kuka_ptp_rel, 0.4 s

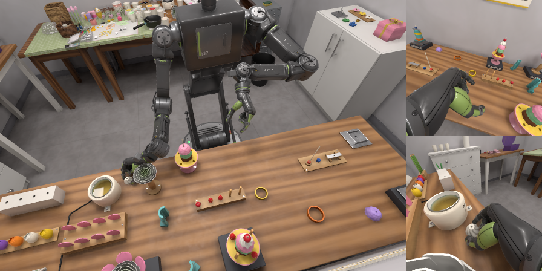R joints 22 14 5 78 -43 -93 135, 488 -513 14, 47 -47 -74, -71 -71 1, 21, tips 16 21 124, 15 71 126, 6 44 74, -10 40 66, -22 39 60. L joints 66 29 -84 127 15 -88 138, 460 -15 184, 35 -62 -71, -87 -50 0, 39, tips 15 -10 125, 15 -84 125, 7 -43 74, -10 -40 66, -21 -40 59. Torso joints 455. Base. Camera 968 -242 820, -61 11 -79, 24 97 -6

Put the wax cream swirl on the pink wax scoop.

R: PTP_REL {A1 0.04, A2 0.01, A3 -0.03, A4 -0.08, A5 0.01, A6 0.01, A7 0.03}
R: GRIP(4.7)
R: SET_thumb({thumb_x 0.4, thumb_y 1.1, thumb_z -0.6})
R: SET_index({index_x 1.1, index_y -3.9, index_z -1.5})
R: SET_middle({middle_x 0.1, middle_y -0.1, middle_z -3.2})
R: SET_ring({ring_x 0.0, ring_y -0.1, ring_z -2.5})
R: SET_little({little_x 0.8, little_y 0.0, little_z -3.0})
L: PTP_REL {A1 0.00, A2 0.00, A3 0.01, A4 -0.06, A5 0.02, A6 0.06, A7 -0.02}
